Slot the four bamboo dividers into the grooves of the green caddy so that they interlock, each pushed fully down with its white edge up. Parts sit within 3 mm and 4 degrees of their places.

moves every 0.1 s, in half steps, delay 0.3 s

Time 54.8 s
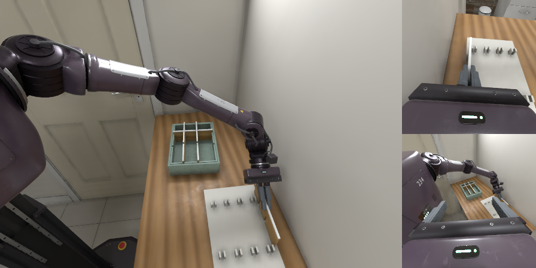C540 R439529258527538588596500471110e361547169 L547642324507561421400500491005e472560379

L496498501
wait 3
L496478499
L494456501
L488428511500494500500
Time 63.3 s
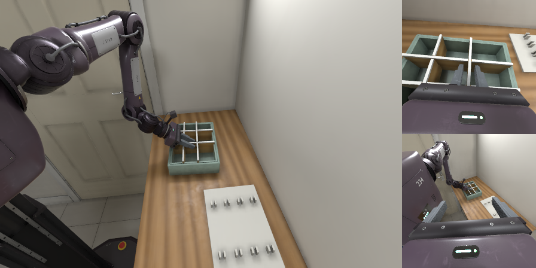C540 R439529258527538588596500471110e362547169 L486641400580560505506500400026e435528417

L479436486
L462420473500500500540
L443422458500500498540
L431434448500500498540
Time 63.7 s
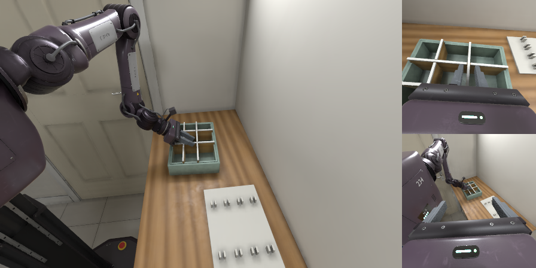C540 R439529258527538588596500471110e362547169 L485635399580560505506500400026e433523417

L434450452500500500540
L446466462500500500540
L463482475500500498535
L479494486
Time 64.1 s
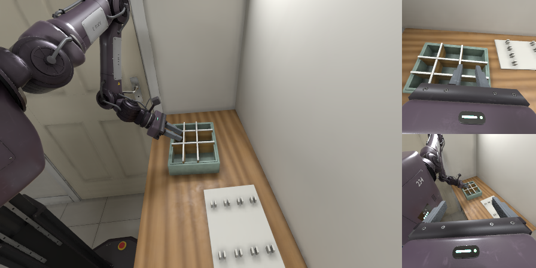C540 R439529258527538588596500471110e362547169 L472619389580560505506500400037e428512416

L489500494
hold
hold
hold
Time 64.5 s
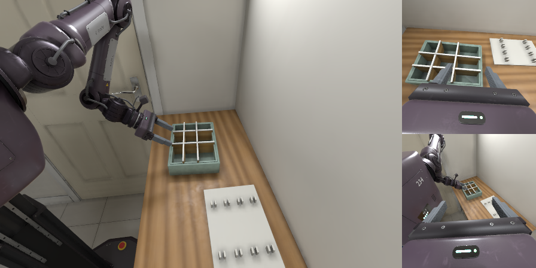C540 R439529258527538588596500471110e362547169 L466616385580560505506500400080e430514416

hold
hold
hold
hold
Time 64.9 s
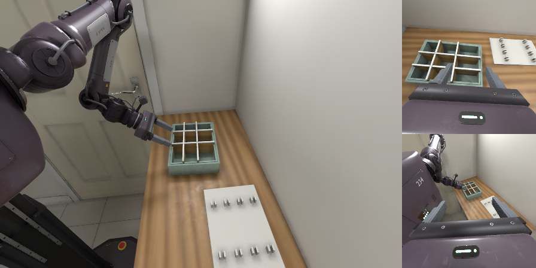C540 R439529258527538588596500471110e362547169 L465616384580560505506500400080e430514416

hold
hold
hold
hold
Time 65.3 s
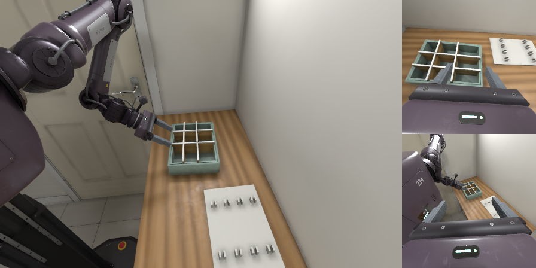C540 R439529258527538588596500471110e362547169 L465616385580560505506500400080e430514416

done
